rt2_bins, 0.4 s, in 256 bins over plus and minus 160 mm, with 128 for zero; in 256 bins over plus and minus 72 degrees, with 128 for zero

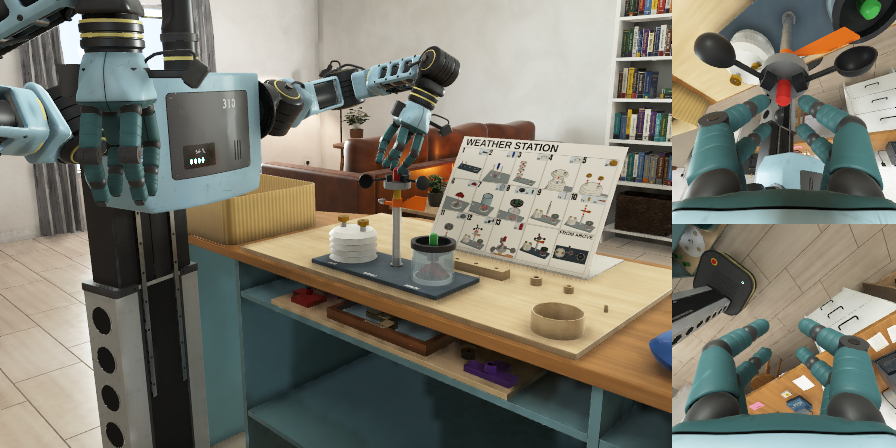R 368 -381 1187, 0 0 -100, 61 -79 0, 30, tips 18 -23 131, 19 23 131, -19 22 131, -19 -23 131. L 282 356 1114, -34 -30 -89, 73 -69 -5, 28, tips 19 22 131, 19 -23 131, -19 -23 131, -19 23 131. Base. Camera 887 -775 1292, -54 81 -23, 84 55 -2

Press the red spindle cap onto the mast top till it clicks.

0 128 128 128 128 128 128 187 128 128 128 128 128 128 128 128 128 128 128 128 128 128 143 128 128 128 192 128 128 128 128 128 128 128 129 128 128 127 128 128 128 128
